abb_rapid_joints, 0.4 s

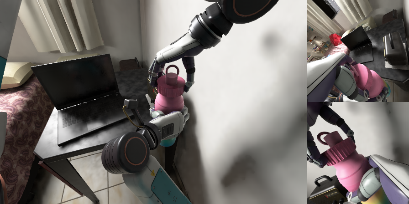R joints 30 -11 -68 118 -57 -104 124, 451 143 884, 81 46 -38, 50 -87 0, 81, tips 15 5 123, 21 103 117, 4 98 123, -12 100 120, -28 102 98. L joints 147 23 -123 111 117 -102 158, 450 139 987, -2 -1 -100, 0 -100 1, 73, tips 14 -4 122, 22 -93 122, 5 -90 123, -12 -85 119, -28 -86 105. Torso joints 255. Camera 160 40 1170, 68 36 -64, 47 -88 0
T_ROB_R: MoveAbsJ [30.4,-11.0,-68.5,117.6,-57.4,-103.7,124.5], vmax, fine, tool0;
T_ROB_R: g_MoveTo 80.6;
T_ROB_R: Set_thumb [14.8,4.7,122.8];
T_ROB_R: Set_index [20.9,102.9,116.8];
T_ROB_R: Set_middle [4.0,97.8,122.9];
T_ROB_R: Set_ring [-12.5,100.1,120.1];
T_ROB_R: Set_little [-28.0,102.3,97.7];
T_ROB_L: MoveAbsJ [147.3,22.7,-123.4,111.2,116.9,-102.5,158.2], vmax, fine, tool0;
T_ROB_L: g_MoveTo 72.6;
T_ROB_L: Set_thumb [14.4,-3.9,122.4];
T_ROB_L: Set_index [21.5,-92.8,122.0];
T_ROB_L: Set_middle [4.6,-90.1,122.9];
T_ROB_L: Set_ring [-12.4,-85.3,119.3];
T_ROB_L: Set_little [-28.1,-86.0,105.3];
Set_torso [255.0];

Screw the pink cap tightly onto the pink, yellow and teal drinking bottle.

T_ROB_R: MoveAbsJ [30.4,-11.0,-68.5,117.6,-57.4,-103.7,124.4], vmax, fine, tool0;
T_ROB_R: g_MoveTo 65.3;
T_ROB_R: Set_thumb [14.9,43.6,114.8];
T_ROB_R: Set_index [21.8,98.3,118.1];
T_ROB_R: Set_middle [4.1,79.2,122.4];
T_ROB_R: Set_ring [-11.7,90.7,121.9];
T_ROB_R: Set_little [-27.9,102.3,97.8];
T_ROB_L: MoveAbsJ [145.4,22.4,-124.2,112.7,115.5,-100.4,160.3], vmax, fine, tool0;
T_ROB_L: g_MoveTo 58.0;
T_ROB_L: Set_thumb [14.4,-14.6,122.3];
T_ROB_L: Set_index [20.5,-87.3,123.0];
T_ROB_L: Set_middle [4.7,-84.8,122.9];
T_ROB_L: Set_ring [-12.4,-85.2,119.3];
